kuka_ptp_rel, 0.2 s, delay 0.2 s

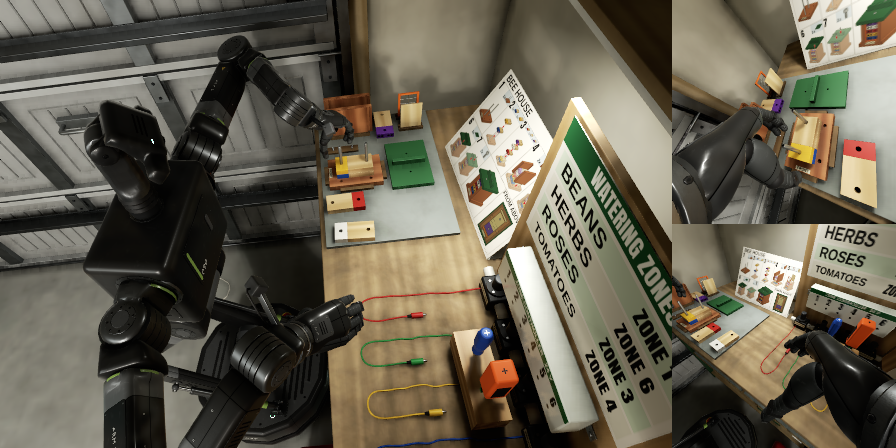R joints 97 72 -66 124 -72 65 -137, 366 -165 257, -19 46 -87, 92 39 0, 96, tips 15 -12 123, 21 106 124, 4 106 125, -13 107 122, -28 104 102. L joints 140 80 -123 138 69 -101 99, 347 369 160, 0 -2 -100, -67 -74 1, 68, tips 15 -5 124, 23 -88 125, 6 -89 125, -10 -40 66, -22 -39 59. Torso joints 285. Base. Camera 486 -492 1015, -12 57 -81, 99 7 -9

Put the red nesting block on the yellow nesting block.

L: PTP_REL {A1 -0.30, A2 4.34, A3 1.81, A4 -0.42, A5 2.50, A6 6.14, A7 -15.26}
L: GRIP(67.9)
